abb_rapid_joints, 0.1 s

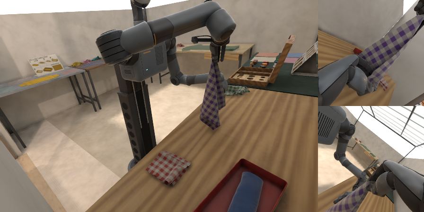R joints 86 62 -63 102 147 -63 -57, 482 14 1195, -11 33 -94, -30 89 35, 0, tips 13 41 123, 24 49 124, 6 51 126, -13 48 121. L joints -2 14 -4 108 91 -75 12, 447 48 948, -44 -88 -18, -89 45 0, 21, tips 17 -28 123, 25 -67 124, 6 -64 125, -14 -66 121. Torso joints 705. Base. Camera 749 -716 1379, -58 66 -47, 78 61 -11
T_ROB_R: MoveAbsJ [85.8,62.0,-62.5,101.7,147.0,-63.4,-56.6], vmax, fine, tool0;
T_ROB_R: g_MoveTo 0.0;
T_ROB_R: Set_thumb [13.1,41.3,122.9];
T_ROB_R: Set_index [23.6,48.9,124.3];
T_ROB_R: Set_middle [5.6,51.3,126.1];
T_ROB_R: Set_ring [-12.6,48.0,121.3];
T_ROB_L: MoveAbsJ [-2.1,13.9,-3.6,108.2,90.9,-75.0,11.6], vmax, fine, tool0;
T_ROB_L: g_MoveTo 21.5;
T_ROB_L: Set_thumb [16.6,-27.6,123.5];
T_ROB_L: Set_index [25.4,-67.2,124.2];
T_ROB_L: Set_middle [5.6,-64.0,124.6];
T_ROB_L: Set_ring [-14.3,-66.3,120.5];
Set_torso [705.2];
Set_base [0.0,0.0,0.0];

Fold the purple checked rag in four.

T_ROB_R: g_MoveTo 0.4;
T_ROB_R: Set_thumb [20.4,66.7,111.2];
T_ROB_R: Set_index [22.9,34.2,117.7];
T_ROB_R: Set_middle [5.6,41.2,120.5];
T_ROB_R: Set_ring [-12.2,48.0,121.3];
T_ROB_L: g_MoveTo 15.0;
T_ROB_L: Set_thumb [16.6,-31.2,123.5];
T_ROB_L: Set_index [25.4,-64.1,124.2];
T_ROB_L: Set_middle [5.6,-59.1,124.6];
T_ROB_L: Set_ring [-14.3,-62.4,120.5];
